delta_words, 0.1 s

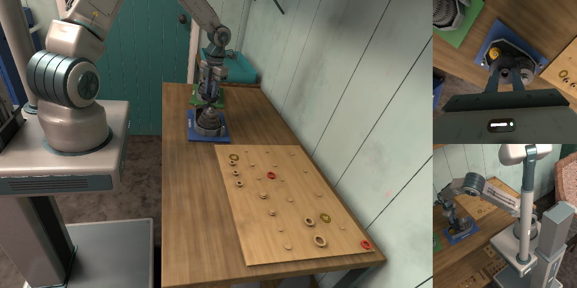R 38 414 908, 0 100 0, 72 0 -69, 26. Base. Camera 1341, 9 59 80, 99 -15 0

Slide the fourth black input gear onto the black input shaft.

R down 2 near 1 close 26 B500500500
